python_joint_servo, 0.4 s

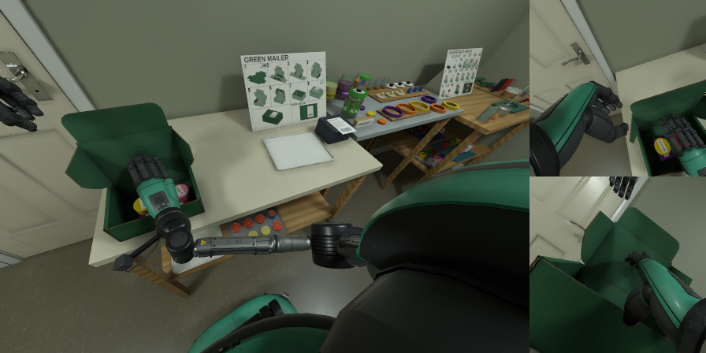R joints 30 16 -65 101 -60 -59 84, 534 62 69, 80 10 -59, 58 6 81, 96, tips 15 -37 105, 22 130 107, 4 131 108, -13 131 105, -31 125 83. L joints 66 34 -25 103 50 -99 45, 574 169 292, 1 -30 -95, -100 -7 1, 32, tips 15 -25 124, 21 -71 125, 4 -73 125, -12 -72 121, -28 -75 109. Torso joints 235. Base. Head -30 42. Camera 130 -41 484, 55 -37 -75, -50 -87 7
right.servo_j([0.529, 0.274, -1.131, 1.761, -1.053, -1.029, 1.465])
right.gripper.move(0.096)
right.move_thumb(0.015, -0.037, 0.105)
right.move_index(0.022, 0.130, 0.107)
right.move_middle(0.004, 0.131, 0.108)
right.move_ring(-0.013, 0.131, 0.105)
right.move_little(-0.031, 0.125, 0.083)
left.servo_j([1.152, 0.590, -0.437, 1.791, 0.869, -1.726, 0.782])
left.gripper.move(0.032)
left.move_thumb(0.015, -0.025, 0.124)
left.move_index(0.021, -0.071, 0.125)
left.move_middle(0.004, -0.073, 0.125)
left.move_ring(-0.012, -0.072, 0.121)
left.move_little(-0.028, -0.075, 0.109)
torso.move(0.235)
base.move(0.000, 0.000, 0.000)
head.move(-0.524, 0.734)

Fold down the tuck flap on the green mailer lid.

right.servo_j([0.528, 0.277, -1.134, 1.757, -1.061, -1.026, 1.474])
right.move_thumb(0.015, -0.041, 0.101)
left.servo_j([1.445, 0.346, -0.712, 1.445, 0.664, -1.751, 0.711])
left.gripper.move(0.035)
left.move_thumb(0.015, -0.022, 0.124)
left.move_index(0.021, -0.072, 0.125)
left.move_middle(0.004, -0.072, 0.125)
left.move_ring(-0.012, -0.073, 0.121)
